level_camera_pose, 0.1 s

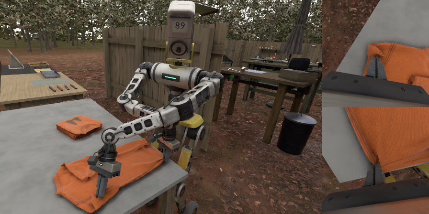R 55 547 734, -4 100 4, -64 -6 77, 3. L -191 530 491, -13 91 -40, -85 11 52, 3. Base. Camera 1347, 2 35 94, 100 -6 0
R514637433496600504436494577003 L452632373487591460415511552003 B500500500

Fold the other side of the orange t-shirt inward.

R513635434497600503436496577005 L451629375487590459416512554001
